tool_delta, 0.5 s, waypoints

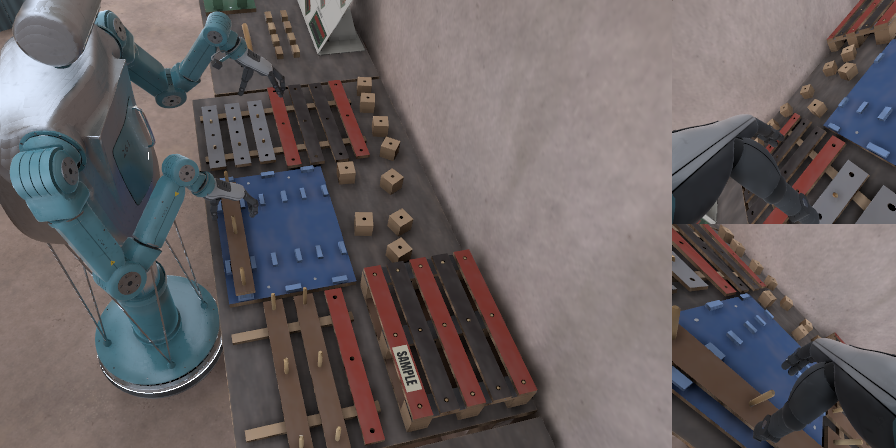R -220 1124 927, 1 100 -3, 97 -1 24, 82, tips 15 -2 125, 21 95 126, 4 95 126. L -173 1014 1302, 0 100 0, -100 0 -5, 96, tips 15 12 123, 21 -106 124, 4 -106 125. Base. Camera 1245, 4 78 63, 100 -5 0

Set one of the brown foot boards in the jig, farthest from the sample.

R503499581500500500463t500518500i500479500m500480500 B500500500
